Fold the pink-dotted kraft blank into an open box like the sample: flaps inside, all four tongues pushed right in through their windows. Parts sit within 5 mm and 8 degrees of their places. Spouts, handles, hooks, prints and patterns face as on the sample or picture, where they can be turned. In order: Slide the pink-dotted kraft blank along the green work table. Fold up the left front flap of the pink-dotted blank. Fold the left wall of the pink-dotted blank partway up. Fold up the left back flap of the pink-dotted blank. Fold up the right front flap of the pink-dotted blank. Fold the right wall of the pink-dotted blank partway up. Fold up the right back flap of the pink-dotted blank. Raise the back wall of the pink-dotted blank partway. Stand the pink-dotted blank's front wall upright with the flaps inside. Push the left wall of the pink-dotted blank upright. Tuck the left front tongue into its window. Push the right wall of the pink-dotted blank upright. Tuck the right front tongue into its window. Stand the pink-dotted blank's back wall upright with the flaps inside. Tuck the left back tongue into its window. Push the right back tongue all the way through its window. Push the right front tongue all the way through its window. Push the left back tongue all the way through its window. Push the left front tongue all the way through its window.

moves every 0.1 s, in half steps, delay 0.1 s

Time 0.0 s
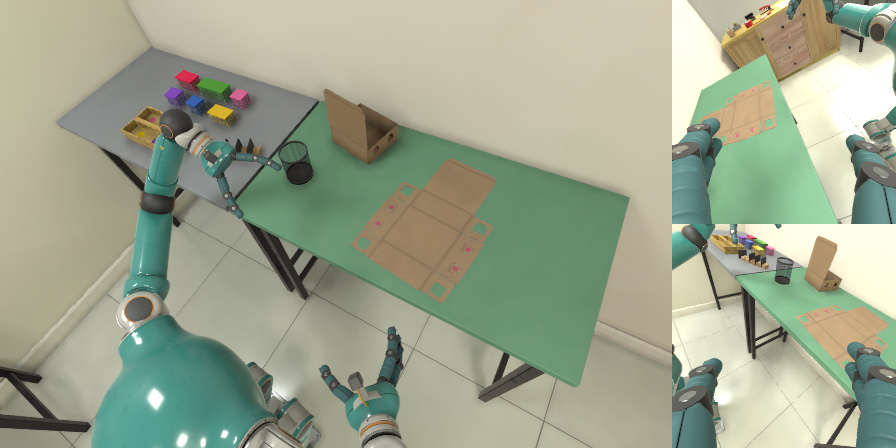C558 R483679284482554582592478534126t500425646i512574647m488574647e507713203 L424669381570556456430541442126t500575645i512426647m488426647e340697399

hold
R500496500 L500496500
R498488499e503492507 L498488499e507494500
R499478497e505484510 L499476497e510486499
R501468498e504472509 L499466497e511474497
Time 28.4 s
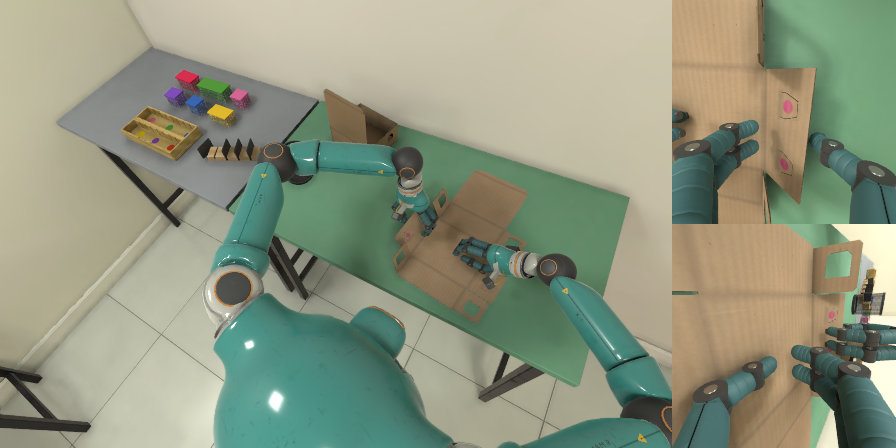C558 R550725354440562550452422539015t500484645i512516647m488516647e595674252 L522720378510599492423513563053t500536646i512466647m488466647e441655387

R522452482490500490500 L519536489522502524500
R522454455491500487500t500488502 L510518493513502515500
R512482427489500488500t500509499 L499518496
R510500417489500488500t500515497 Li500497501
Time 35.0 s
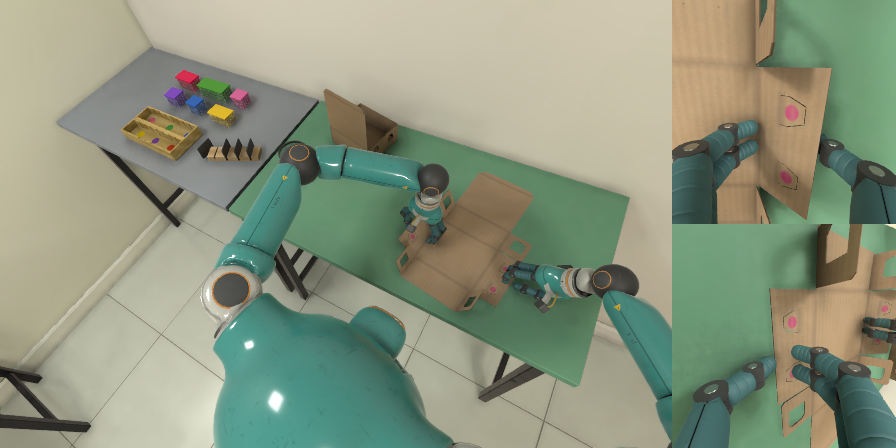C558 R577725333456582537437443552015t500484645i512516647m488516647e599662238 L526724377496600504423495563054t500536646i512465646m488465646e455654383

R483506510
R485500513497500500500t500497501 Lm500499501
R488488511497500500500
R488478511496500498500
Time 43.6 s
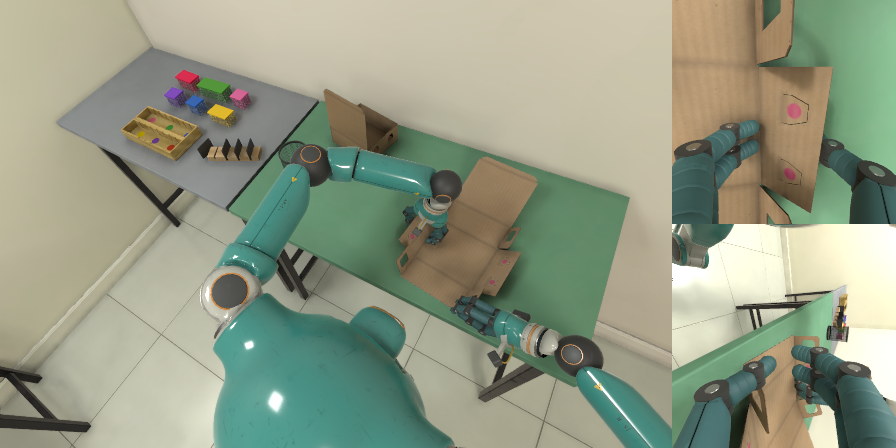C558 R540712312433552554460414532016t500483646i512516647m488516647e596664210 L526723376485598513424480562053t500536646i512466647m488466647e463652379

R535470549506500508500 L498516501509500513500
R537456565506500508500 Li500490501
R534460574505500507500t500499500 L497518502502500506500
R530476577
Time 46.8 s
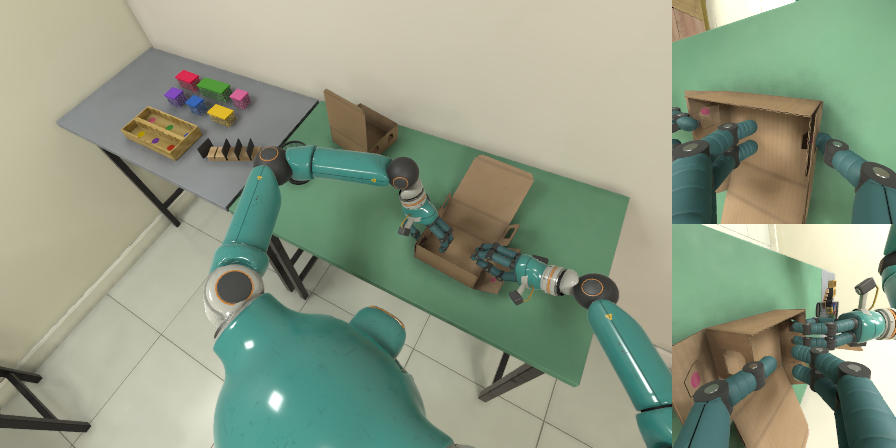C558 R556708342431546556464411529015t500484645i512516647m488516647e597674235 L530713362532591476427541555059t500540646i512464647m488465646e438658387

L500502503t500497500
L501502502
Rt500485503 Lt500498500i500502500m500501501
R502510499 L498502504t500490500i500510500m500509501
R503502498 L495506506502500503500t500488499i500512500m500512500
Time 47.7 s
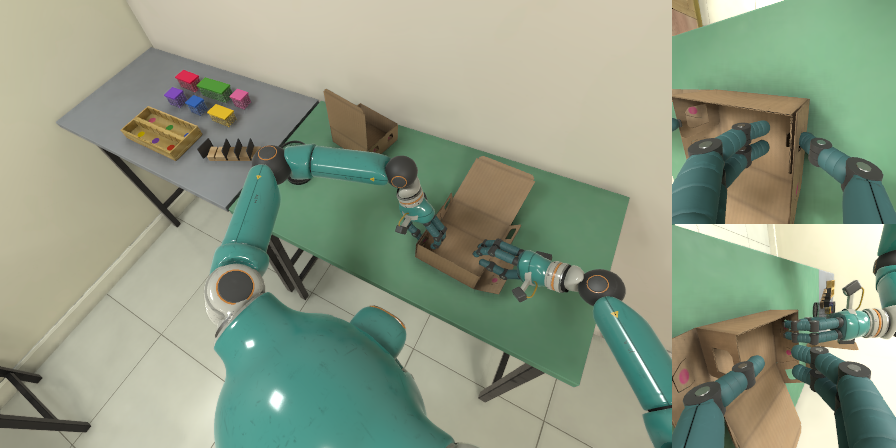C558 R556702341431547555464412529029t500470648i512516647m488516647e598671234 L528714364530593478426537556025t500522646i512479647m488479647e437658388

R556518455486496483500t500512498 L496506501t500496500i500504500m500504500
R548532463493498493500t500512498 L497504502501500502500t500493498i500505499m500506499
R540538469t500507498 L497504502502500503500t500487495i500510497m500511497
R539538472 Lt500501500i500499500m500499500
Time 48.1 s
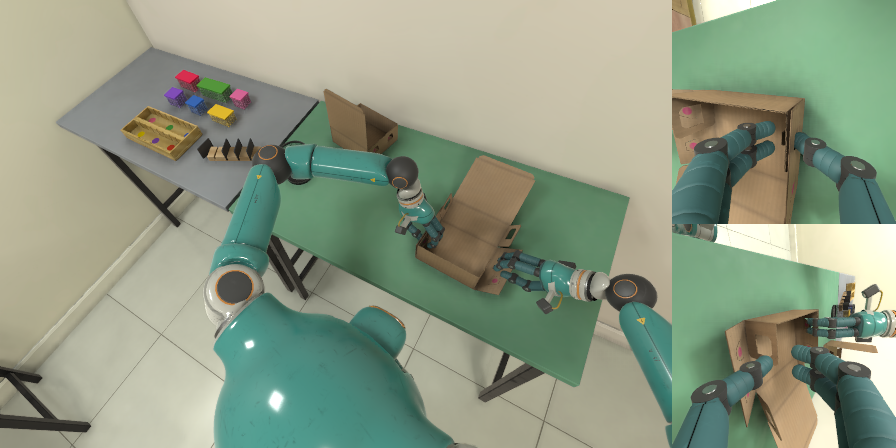C558 R567706332435557550455418535018t500481646i512516647m488516647e599665230 L527715365528594479425534557015t500516644i512484646m488484646e437657388

R529544479 L498504501502500503500t500498500i500503500m500502500
R513552491 L497504502502500503500t500502502i500499501m500499501
R503540498 L495504503501500504500t500498500i500502500m500502500
R500518500 L495504503502500506500t500504502i500498501m500498501
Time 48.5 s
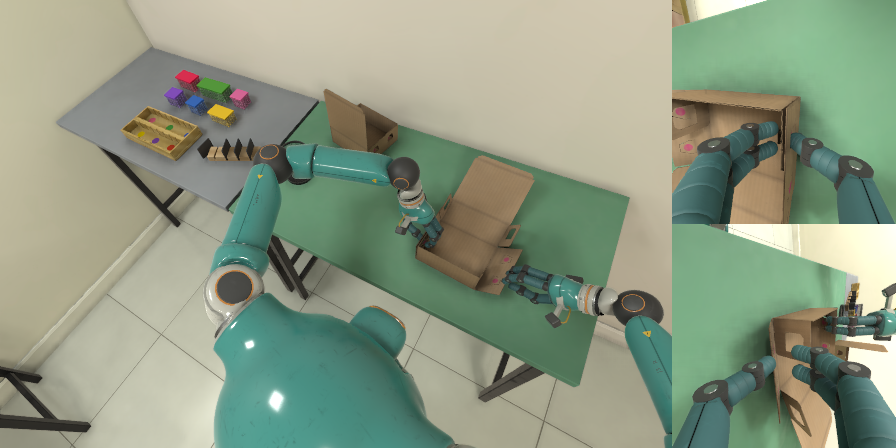C558 R572716329434557549455418535016t500483645i512516647m488516647e598669227 L526715365525595481425532558009t500513644i512486645m488486646e438657387

L497504502
hold
hold
hold
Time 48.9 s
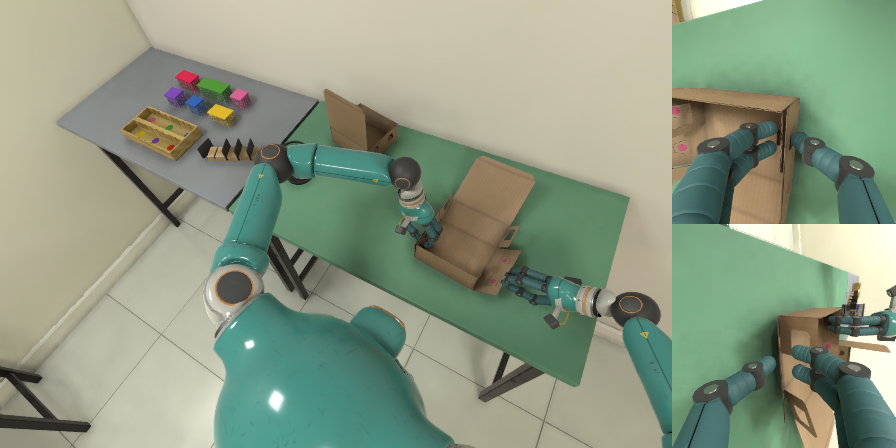C558 R572717329435557550455418535016t500483645i512516647m488516647e598670227 L526716365523596482424530558015t500517645i512485646m488485646e439656387

hold
hold
L499500498
R499500498
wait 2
R491504504 L504502495
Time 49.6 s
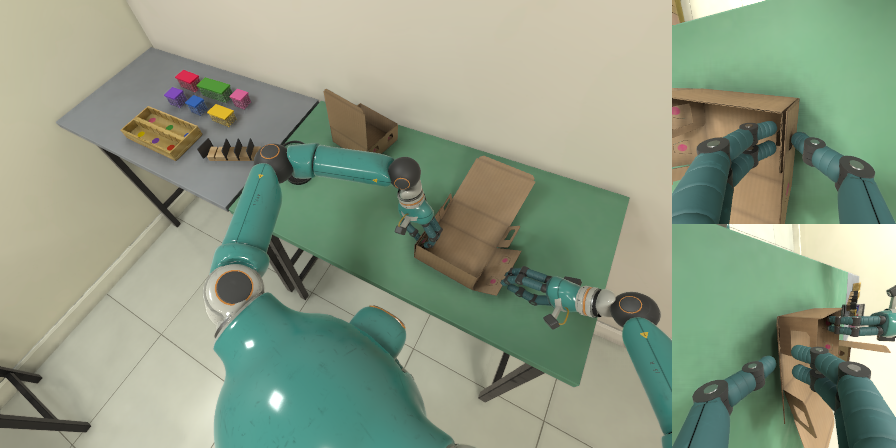C558 R572717329435557550455418535016t500483645i512516647m488516647e598670227 L526715365523596482424530558015t500517645i512485646m488485646e438656387

R483502510 L506502491
R468484520
R458468530
R454474535495500493500
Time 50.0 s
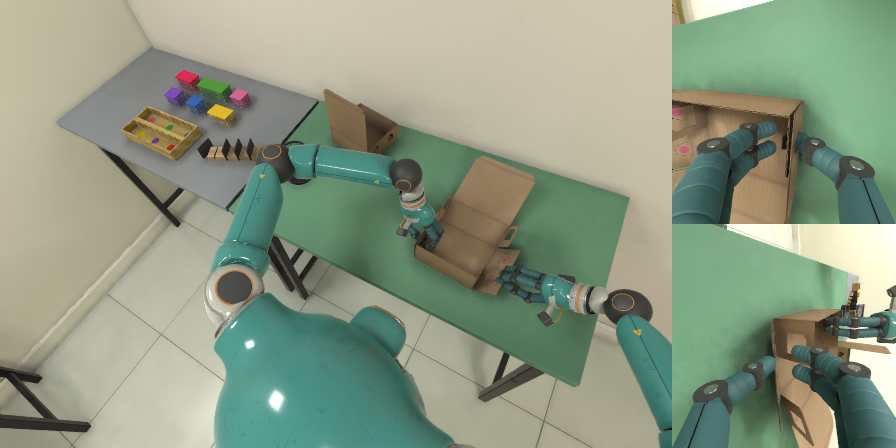C558 R568715331435557550455418535016t500483645i512516647m488516647e598670228 L526716364523596482424529558015t500517646i512485646m488485646e439657387

R454492535488500484500
R464510526481500477500
R479524515477502472500
R487522509476502470500t500499500
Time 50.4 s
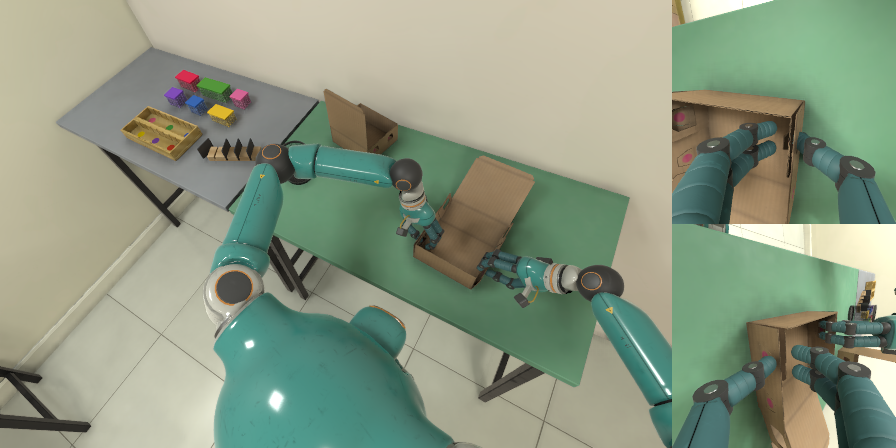C558 R559713338441568544446426541016t500483645i512516647m488516647e599664237 L526716364523596482424529558015t500517646i512485646m488485646e439656387

R490512507476500470500
R492506506478500469500
R490504507478500469500t500499501
R489502508476500470500 L503500498
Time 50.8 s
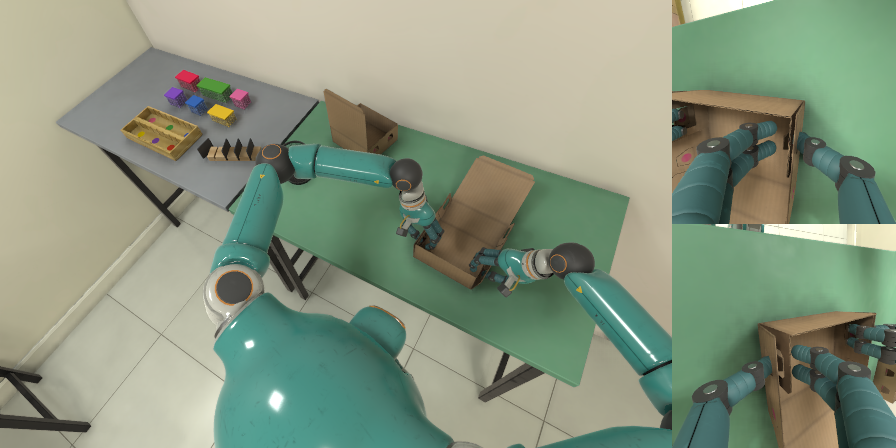C558 R558717339460586531432449552016t500483645i512516647m488516647e598656248 L526716364523596482424529558015t500517646i512485646m488485646e439657387

R487504509477500472500 L505498497
R487502509486500483500 L508498494
R487500509 L513498491
R487502509 L516502488t500498499
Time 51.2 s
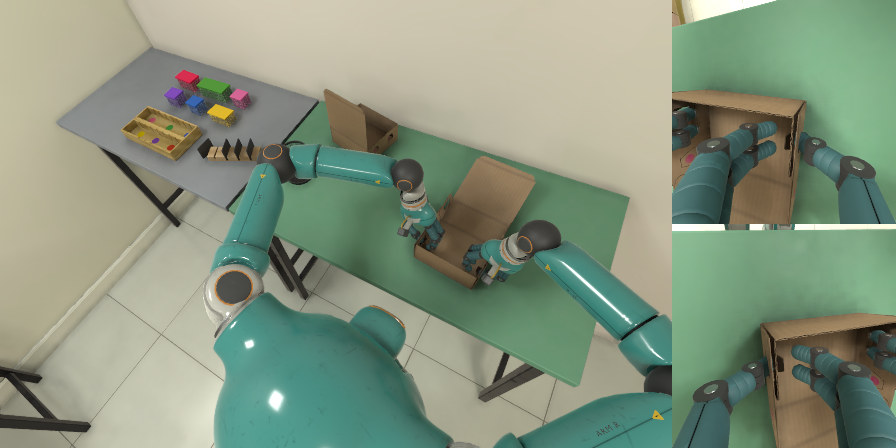C558 R556717341477596518424471558017t500482646i512516647m488516647e594650260 L527715364523596482424529558017t500518646i512485646m488485646e440656387

R485506510 L515506490
R485512510t500504499 L513512491t500494498
R489518508 L511516492t500491498
R497518500t500508498 L502516499499502498500t500490498
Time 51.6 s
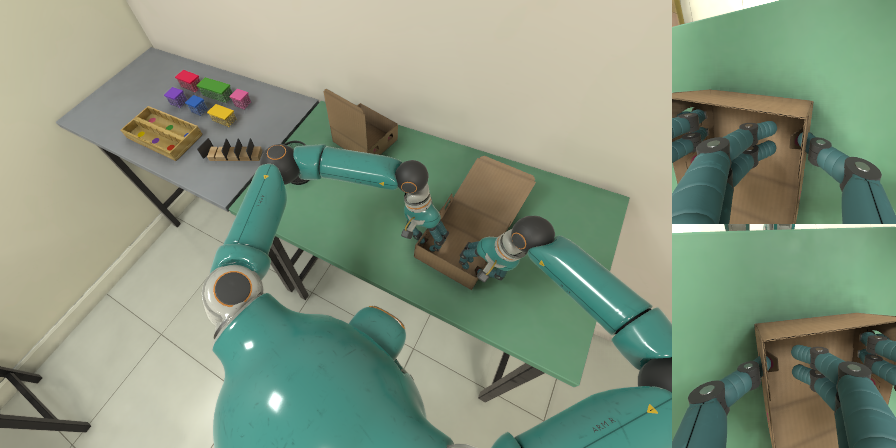C558 R554717342478596517424472559022t500477647i512516647m488516647e593649262 L529715362523596483423528558022t500524646i512485646m488485646e443656386

R507516493t500509498 L492514506t500488498
R510512490t500508499 L489510508t500489498
R510504490t500505500 L490504507
L495500503t500496500
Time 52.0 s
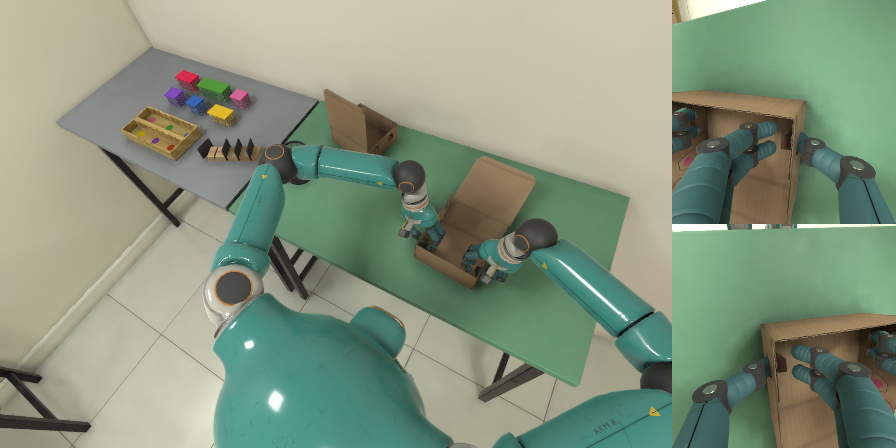C558 R556718340478596517424472559013t500486644i512516647m488516647e594650261 L527716364522596483424528558013t500514644i512485646m488485646e441657387

Rt500499501 L498498501t500499500
Rt500498501 Lt500501501
Rt500497501 Lt500504501
R502500499t500494501i500503500m500503500 Lt500508501i500497500m500496500
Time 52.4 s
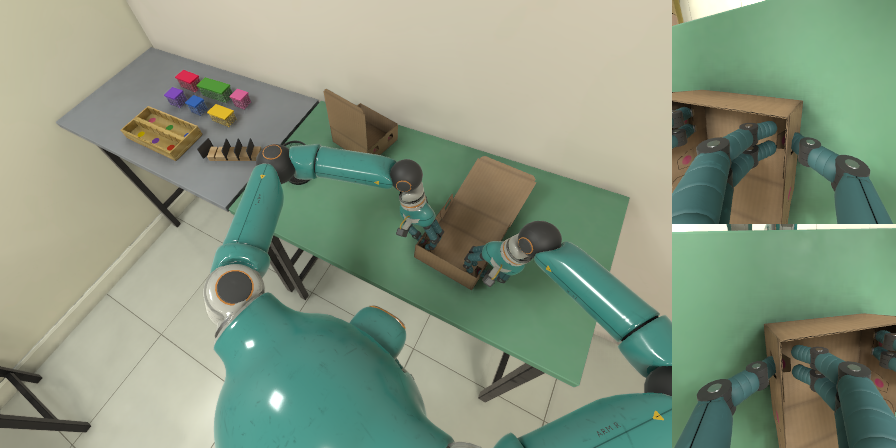C558 R557718340477596518424471558012t500487645i512516647m488516647e594650259 L526716364523596482424529558010t500511644i512485646m488485646e439657387

R507498495502500503500t500493501i500504500m500504500 L496498505498500497500t500509501i500495500m500495500
R512490496507502510500t500494500 L497494512497502495500i500496500m500496500
R524474513514504517500 L514500527505502507500
R537460530519506523500 L534512537517500520500
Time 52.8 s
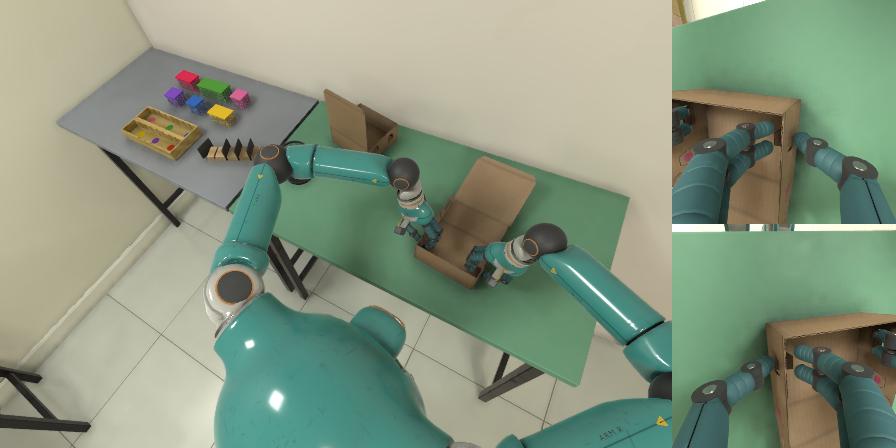C558 R558717339474594520426467558022t500481646i512519647m488519647e595651257 L526716365525595481425531558022t500520645i512481646m488481646e438657387

R553462546520506525500 L533518536523500525500
R561472555518506522500 L521520529526500526500
R561478557516508518500 L509526516526500526500
R559484559517508517500 L502532503523498525500
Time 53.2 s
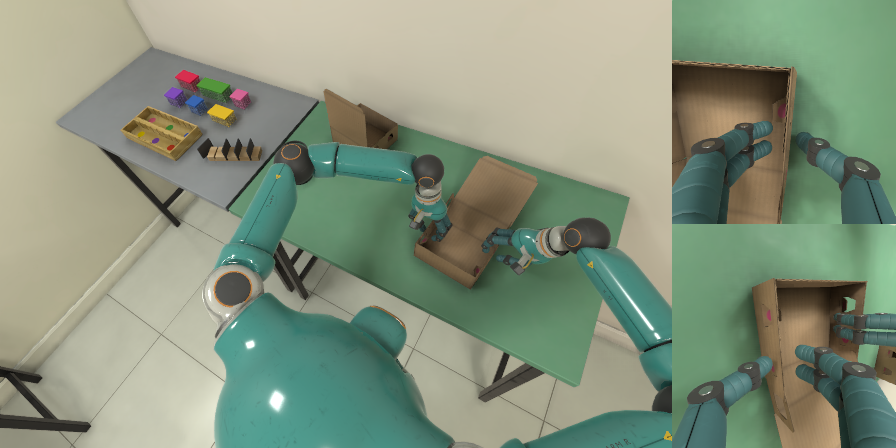C558 R568709349460585534436447555024t500479645i512520647m488520647e596655254 L531719373508600495422510562024t500521646i512480646m488480646e452655384

R563494561517508517500 L502534499514498517500
R567500563517506517500 L502528499
R564506565516506516500 L498518501
R558514564516508516500
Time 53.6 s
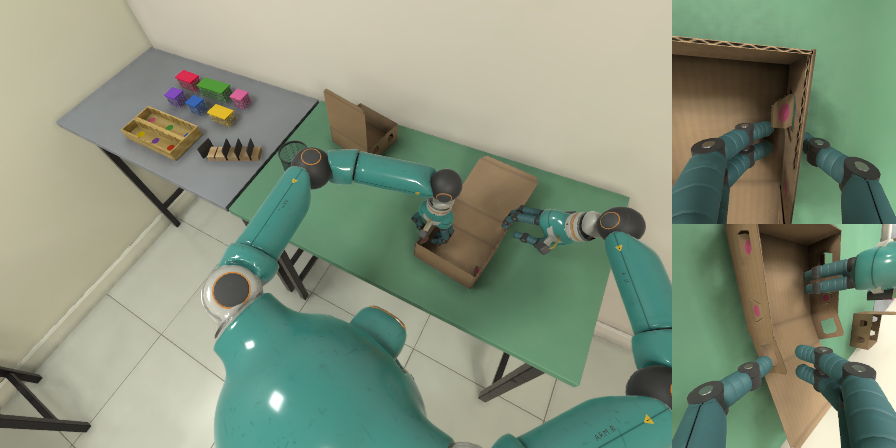C558 R581706362451574546446432551024t500479645i512520647m488520647e593662262 L532724373496600506421493561022t500521646i512482645m488481646e461655380

R528508553516510516500 Li500498502m500498501
R492494537519510516500 Li500497502
R470490517515508511500 Lm500497502
R463498500506504505500 Li500496503
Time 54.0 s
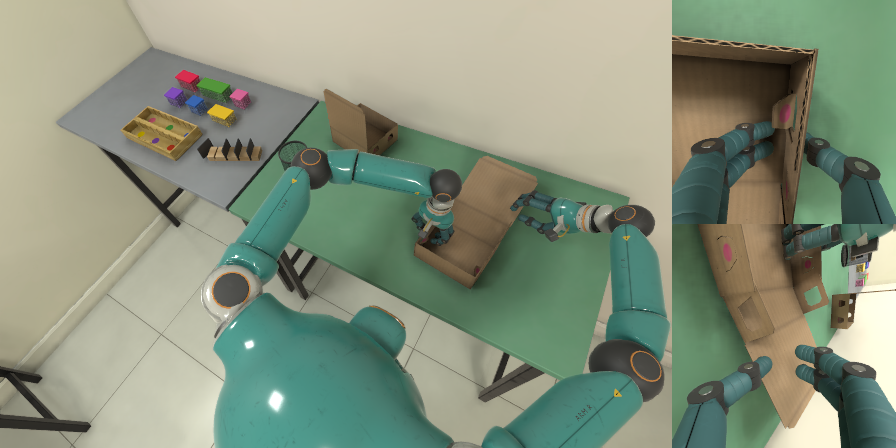C558 R586707374445560558458420544024t500479645i512520647m488520647e588668272 L532724373497600506421494561022t500521646i512482645m488482645e461655380

R464496484501500502500 Lm500496502
R468488469500496500500 Li500495503m500496502
R465484454500492500500 Li500495503
R456486443500488500500 L497516502i500495503m500495502
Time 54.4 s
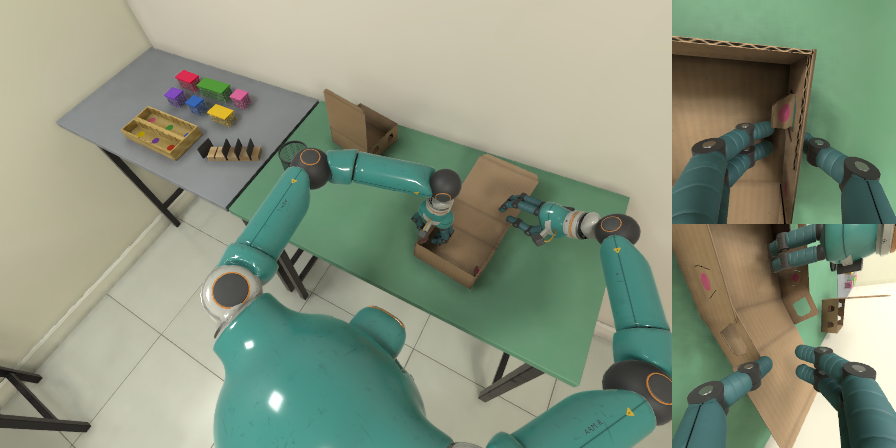C558 R578705370444557560460418542024t500479645i512520647m488520647e592669263 L532724373497600505421494561022t500521646i512482646m488481646e461655380

R454496442500486500500 Li500494503
R457508447500484500500 Li500493503
R465522458498484501500
R476532470498488501500t500498501 Li500492504m500494503
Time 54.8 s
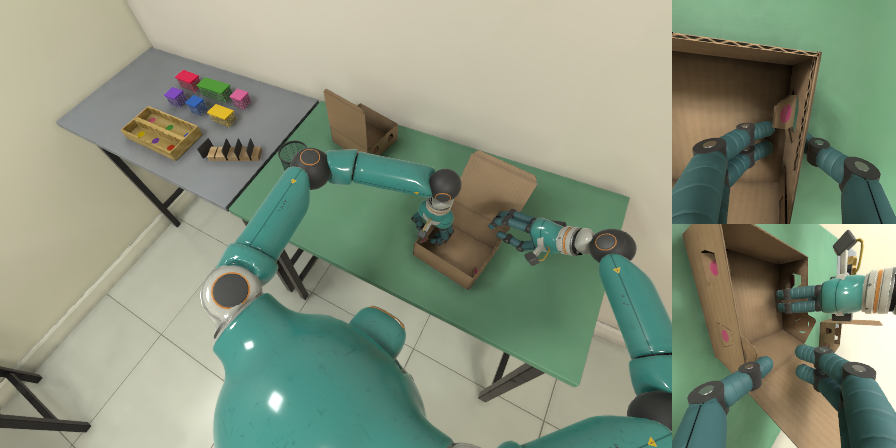C558 R568704358439557554456418537023t500480645i512520647m488520647e596669252 L532724373497600505421494561022t500521646i512482646m488481646e461655380

R488528484 L497508502498500494500
R499516496500498500500t500495502 L496496505492502481500
L509476516490502473500i500492503
Rt500490503 L524452530491502467500m500500499
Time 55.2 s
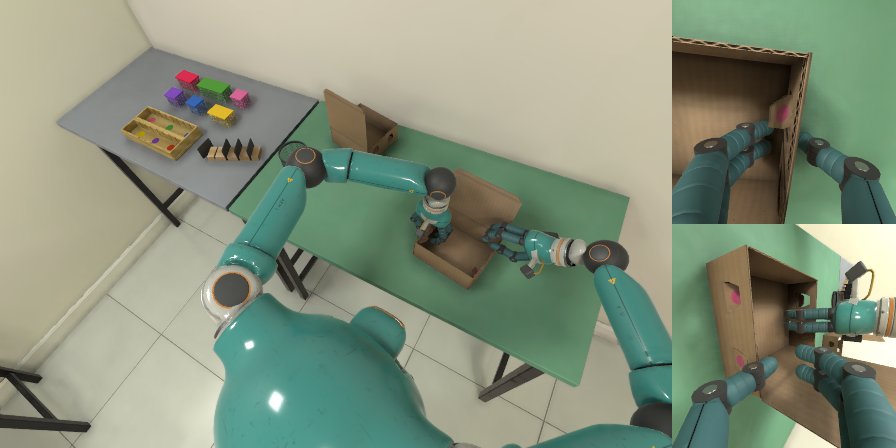C558 R565708353436557551455418535018t500485644i512520647m488520647e596671249 L531724374503600503421501562025t500521646i512479648m488478648e457656382

Rt500489503 L526454523488502467500i500502498m500503498
Rt500488503 L520476508483504470500i500505497m500504498e458506513
Rt500487503 L517492496488502479500
Rt500486503 L517498490
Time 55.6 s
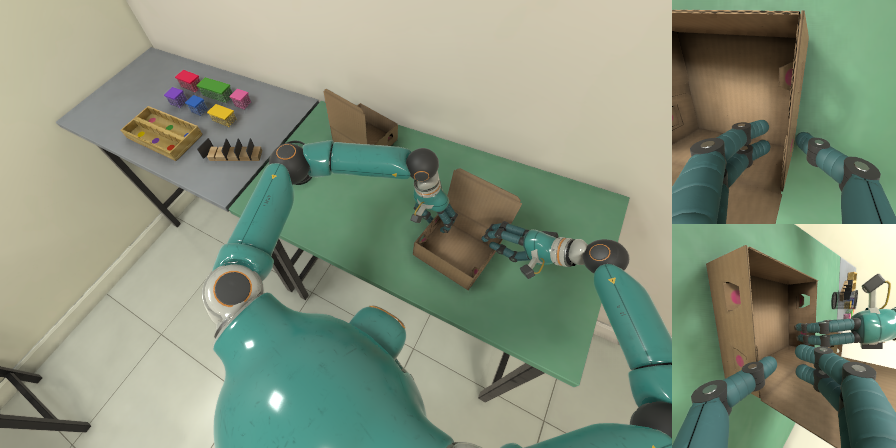C558 R565708354436557551455418535019t500484644i512520647m488520647e596671249 L537716378526596493425525562026t500521646i512477648m488479647e447656386

Rt500486503 L515498490
Rt500486503 Li500501500
Rt500486503 L497502502t500496499
Rt500485503 L487502512
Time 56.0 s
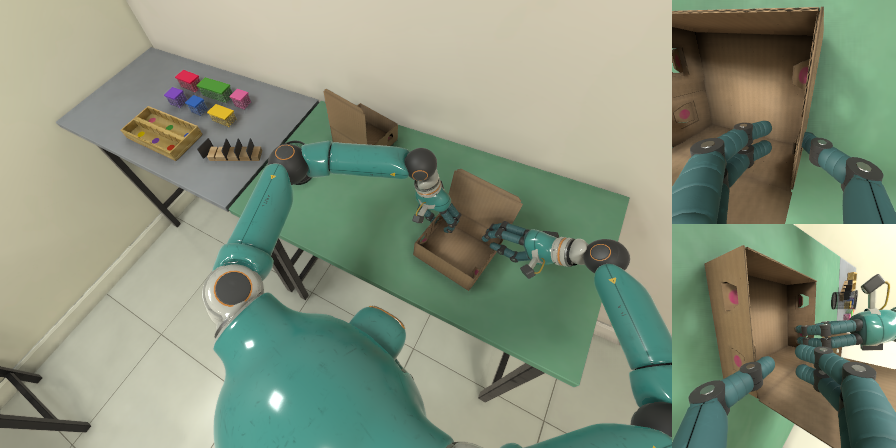C558 R565708353436557551455418535021t500482644i512520647m488520647e596671249 L539715376530595492426528561028t500525646i512479647m488480647e447656386

L485502513t500496499
Rt500484504 Lt500499500
hold
Rt500484504
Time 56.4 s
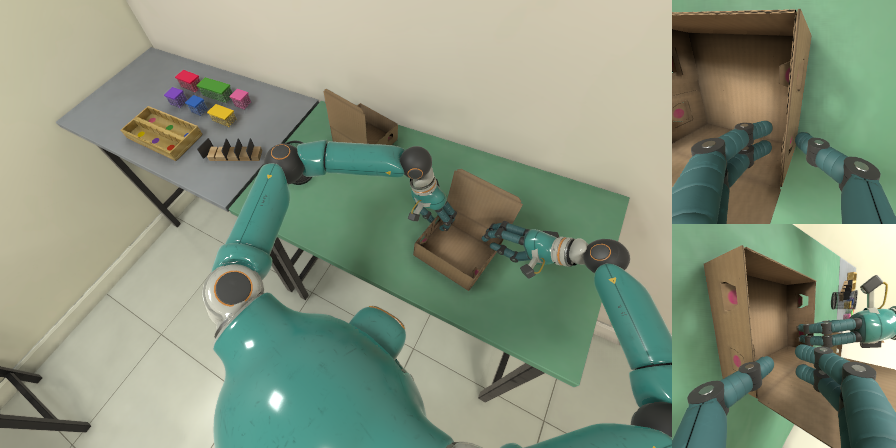C558 R565707353436557551455418535022t500481645i512520647m488520647e596670249 L537715378530595492427529561023t500520645i512480647m488480647e445656386

hold
Rt500484503
hold
Rt500484503 L502500503
hold
Rt500483503
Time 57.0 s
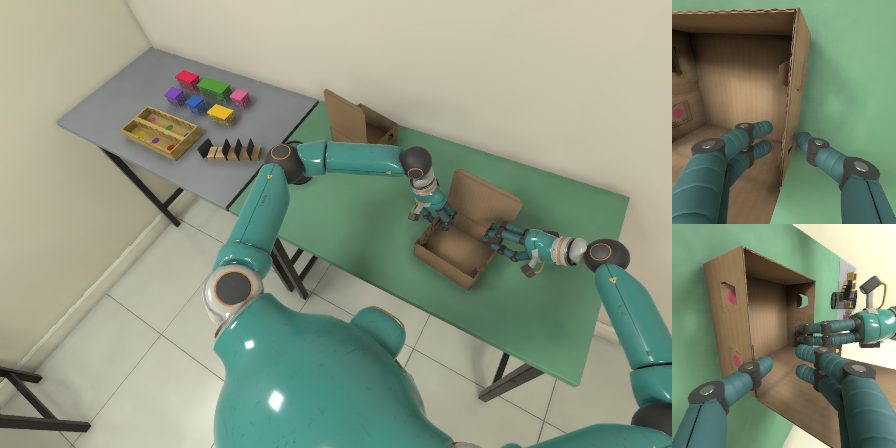C558 R565707353436557551455418535023t500480645i512520647m488520647e596670249 L537715378530595492426529561024t500521646i512480647m488480647e445656386

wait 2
R500510503t500494502i500499500m500499500 L500502503t500499500i500501500m500501500
R500498503t500503499i500496499m500496499 L498502504t500495499i500504499m500504499
R498474501t500511496i500491497m500491497 L496502505t500497500i500503500m500504500
R501452502499500498500t500518493i500487495m500487495 Lt500495499i500504499m500504499
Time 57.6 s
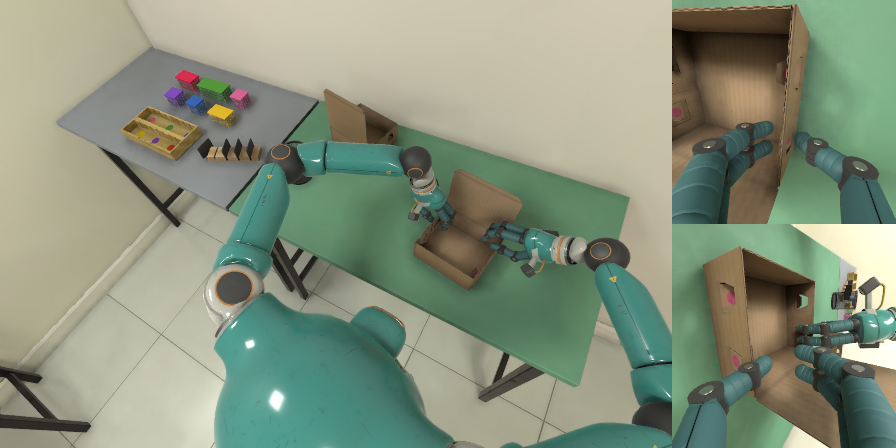C558 R565707353436558550455418536021t500480645i512518646m488518646e597670249 L536716379530595491426529561020t500518645i512482646m488481646e445656386

R518466494493500487500i500489496m500489496 Lt500490496i500508497m500508497
R532498487487500475500t500495503i500504502m500504502 Lt500498500i500501500m500502500
R531520485485502469500 Lt500503501i500499501m500499501
R516532488485502469500
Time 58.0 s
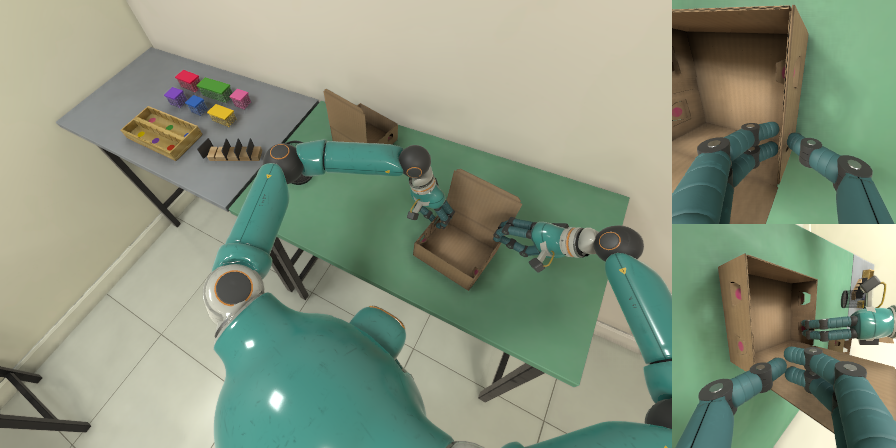C558 R570702352444569547445427541003t500491642i512510644m488510644e597663249 L536715379530595492426529561009t500512644i512486645m488487645e444656386

R502542496483502470500
R493546505483502470500
R489550508483502470500
R487550509482502468500
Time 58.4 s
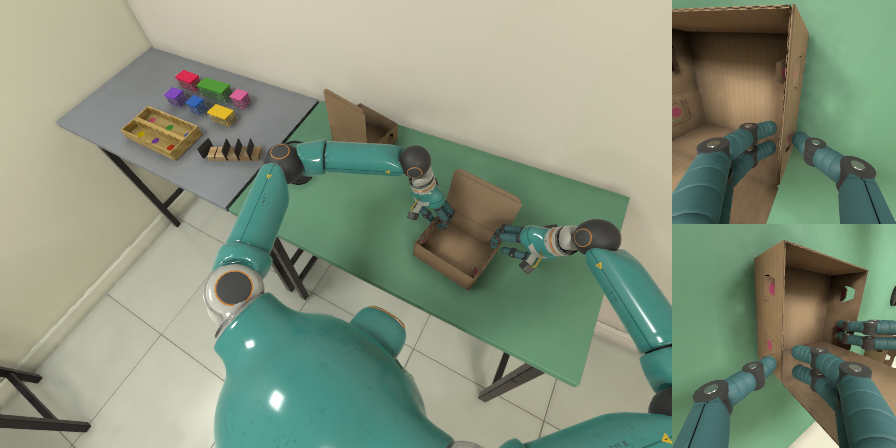C558 R571711351462584538431447549016t500483645i512516646m488516646e597657253 L536715379530595492426529561016t500517645i512484646m488484647e444656386

R489536508482504468500
R490518507483504470500
R492508503490502483500
R497504500495502493500
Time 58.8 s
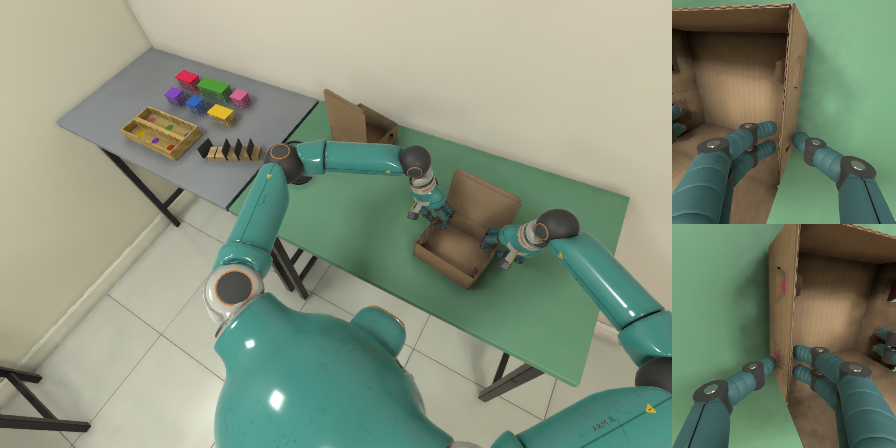C558 R569717352483595528422470555016t500483645i512516646m488516646e594652262 L536715379530595492426529561016t500517645i512484646m488484647e444656386

hold
hold
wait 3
L499502498
hold
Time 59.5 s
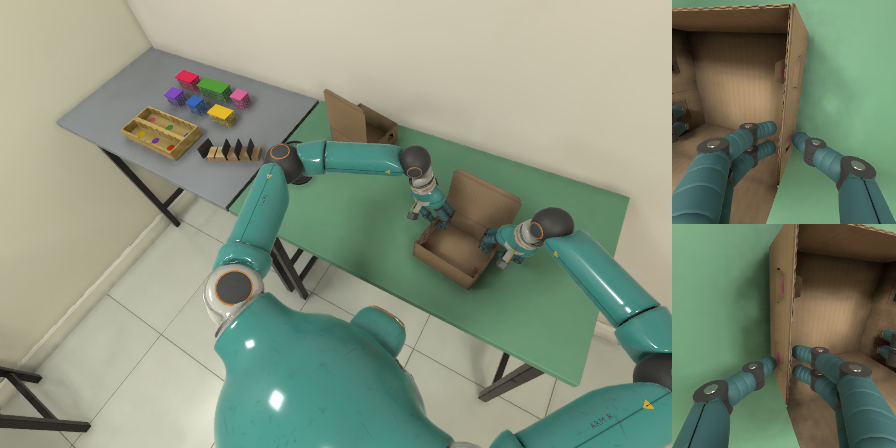C558 R569717352485595527422472556016t500483645i512516646m488516646e593651263 L536715379530595492426529561016t500517645i512484646m488484647e444656386

hold
hold
R498500497500506500500 L503500505499508498500
R495500493501512502500 L506500508499512498500
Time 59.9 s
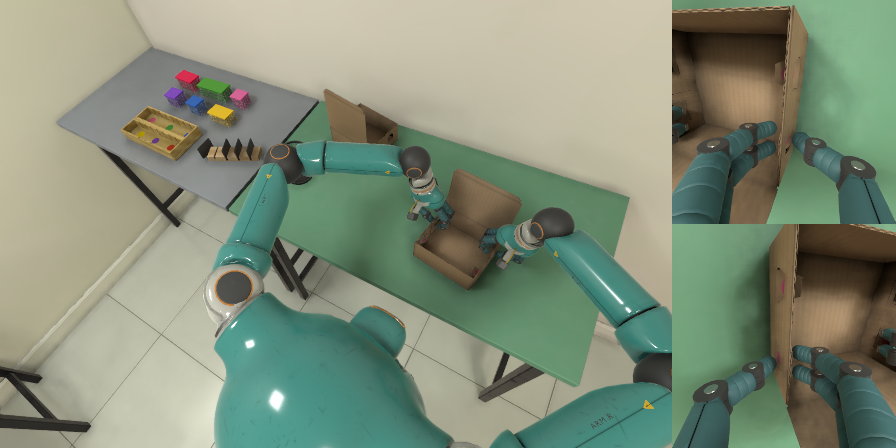C558 R569718352485595527423471557016t500483645i512516646m488516646e593652263 L536716379530595491427529562016t500517645i512484646m488484647e444656386

R497502495 L503502505500508500500
R496502498 L503500500
R492500506 L507500495
R488498511 L510498490
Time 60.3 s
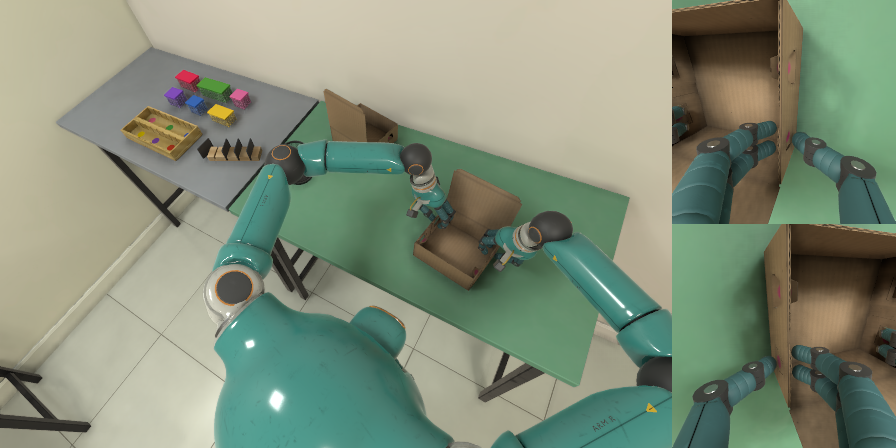C558 R568718351486595528426471560016t500483645i512516646m488516646e593651262 L537716379530595489430529566016t500517645i512484646m488484647e445657386

R487500512 L513500488
R485500513 L515500487
R485502513 L515502487t500498500
R483506514500500500500 L515506487
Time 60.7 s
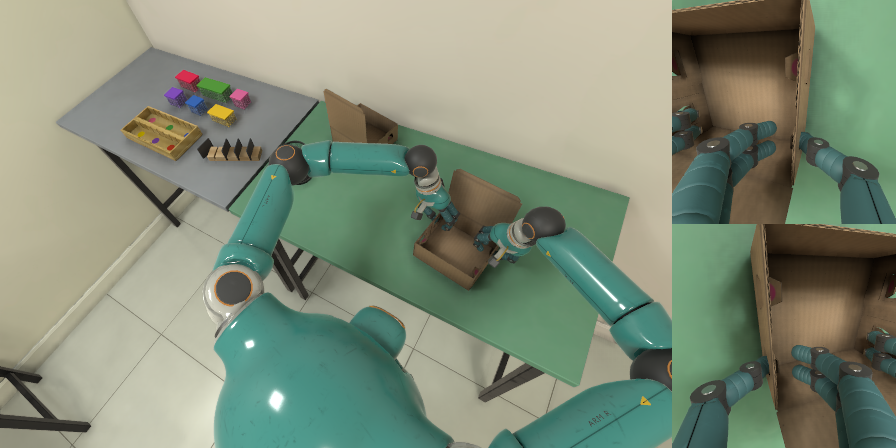C558 R565717354486595528426471561020t500479646i512516646m488516646e592651265 L539715377530595490430529565020t500522646i512484646m488484647e447657386

R487512512t500505499 L513512488t500494499
R489516508t500507499 L510516490t500492498
R498518501t500510498 L502516499t500490498
R505516494t500511498 L493514505t500489498
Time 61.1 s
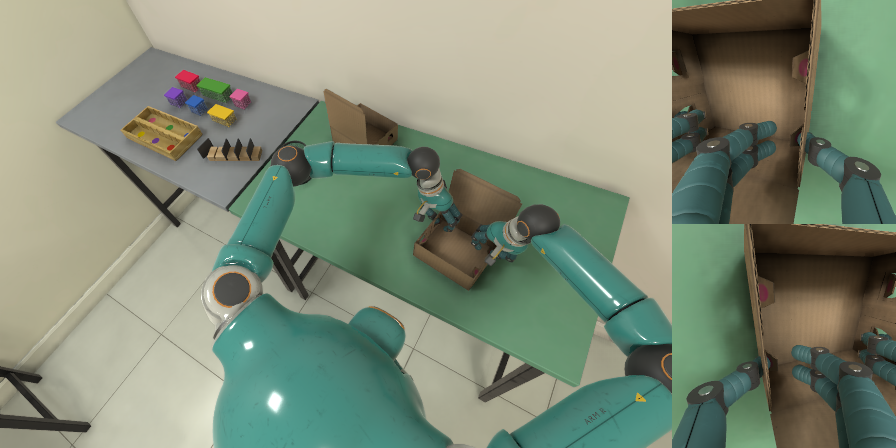C558 R565717354488595528426473561022t500477646i512516646m488516646e591651267 L540715377529595491430528566021t500523646i512484646m488484647e449657385

R509510491t500510498 L490510507t500490498
R509504491 L490504507t500493499
Rt500503500 L493502505
Rt500500501 Lt500499500
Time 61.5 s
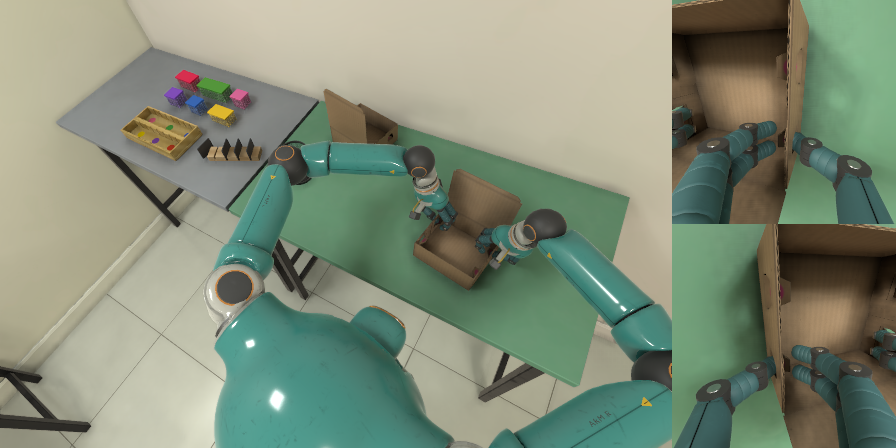C558 R567719352486595528426472561011t500488644i512516646m488516646e593652264 L538717379529595490430529566011t500512644i512484646m488484647e447657386

Rt500499501
Rt500498501 Lt500502501
R502500499t500494501i500503501m500503501 L500500500t500506501i500497500m500497500
R505498497502500503500t500492501i500504501m500504501 L495496503496500498500t500508501i500496500m500496500
R509494491505498507500t500492500i500504500m500504500 L488494501495500496500t500508501
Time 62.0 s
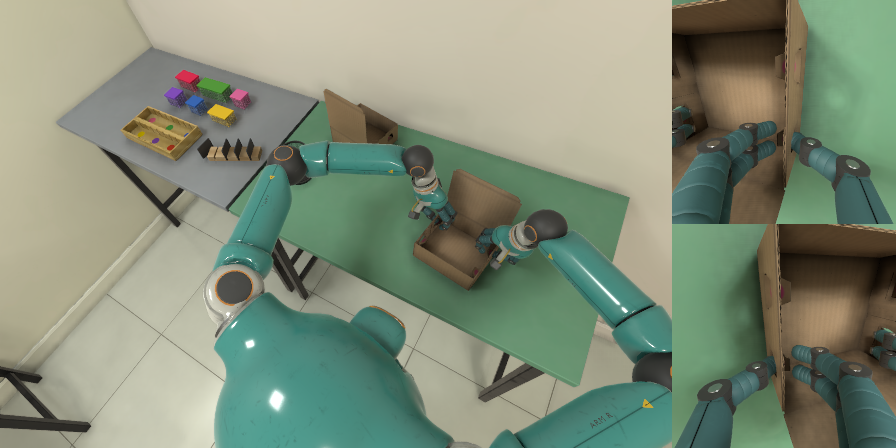C558 R567718352486595528426471560014t500486645i512516646m488516646e593652264 L538716379530595490430529566012t500513645i512484646m488484647e446657386

R507494485505498507500t500496500 L476502480501500509500t500505500
R502494482 L465512458510498525500
R502496482501500502500 L473524463516498533500
R502498486 L487536478517498534500
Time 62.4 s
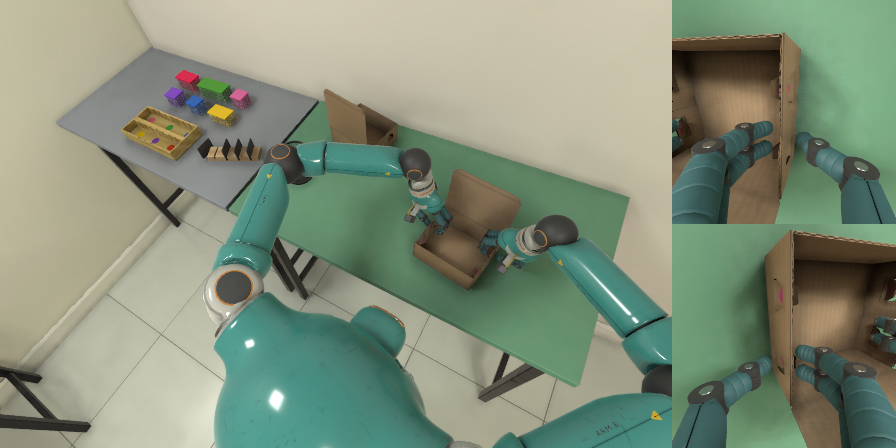C558 R568717350482594531426467559024t500479646i512520646m488520646e595652259 L533717375523597491428523565023t500521645i512480646m488480647e445656386

R501504492 L497540490517498534500
R502506496 L502536496517498530500
R503510498 L503522500511500519500
R500512500
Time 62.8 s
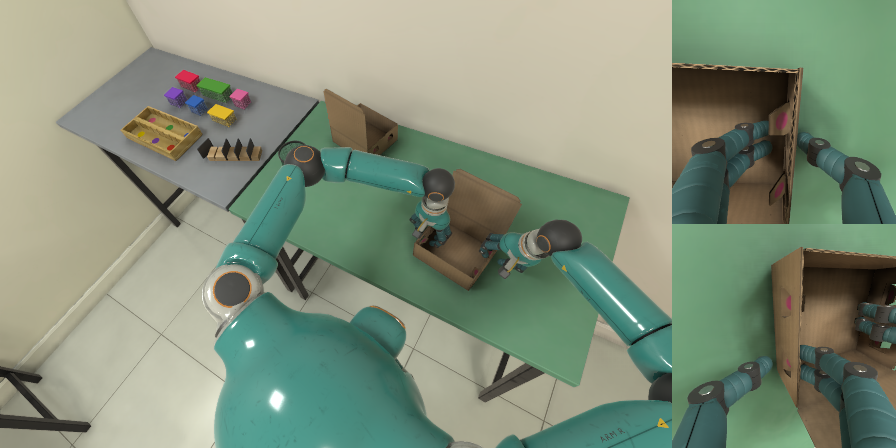C558 R568717347482593531427466559025t500479646i512520646m488521646e595652257 L531724372499600504425497566023t500521645i512481646m488481646e459655382

R493518505m500498500 L497510502i500498501
R491520509 Lm500498501
R493524507
R496522505m500496500
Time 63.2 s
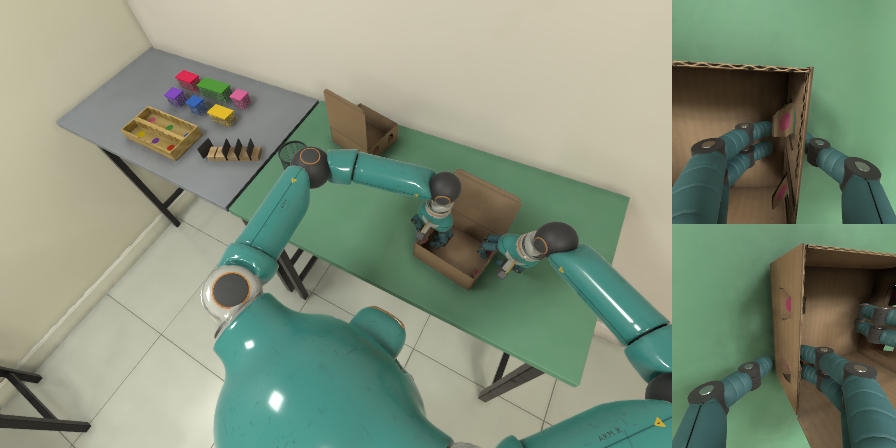C558 R567719348482593531427466559026t500479646i512520646m488522647e595653258 L531724371496600506425493566023t500521645i512481646m488481646e461655381

R498514501 Li500498502
R500508500m500495500 Li500497502
Lm500497501
Rm500495499
